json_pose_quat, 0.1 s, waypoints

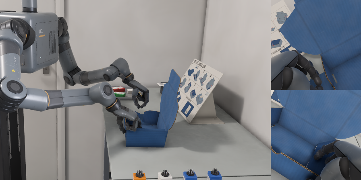R 528 -102 59, 0 18 -98, 97 26 5, 23, tips 23 31 122, 28 97 124, 6 44 74, -13 40 66. L 536 156 89, 6 -14 -99, -95 -33 -1, 0, tips 19 -39 120, 24 -53 119, 6 -44 69, -13 -40 61. Base. Camera 764 -1369 600, -16 95 -27, 98 18 5
{"right": {"position": [0.528, -0.102, 0.059], "rotation": [0.054, -0.605, -0.791, -0.072], "gripper": 0.023, "thumb": [0.023, 0.031, 0.122], "index": [0.028, 0.097, 0.124], "middle": [0.006, 0.044, 0.074], "ring": [-0.013, 0.040, 0.066]}, "left": {"position": [0.536, 0.156, 0.089], "rotation": [0.039, 0.812, -0.579, 0.064], "gripper": 0.000, "thumb": [0.019, -0.039, 0.120], "index": [0.024, -0.053, 0.119], "middle": [0.006, -0.044, 0.069], "ring": [-0.013, -0.040, 0.061]}, "base": [0.000, 0.000, 0.000]}

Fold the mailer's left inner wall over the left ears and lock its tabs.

{"right": {"position": [0.527, -0.101, 0.045], "rotation": [0.065, -0.604, -0.792, -0.069], "gripper": 0.019, "thumb": [0.024, 0.035, 0.121]}, "left": {"position": [0.534, 0.183, 0.114], "rotation": [0.031, 0.761, -0.646, 0.055], "gripper": 0.040, "thumb": [0.017, -0.005, 0.120], "index": [0.027, -0.085, 0.118], "middle": [0.006, -0.044, 0.075], "ring": [-0.013, -0.040, 0.066]}, "base": [0.000, 0.000, -0.001]}
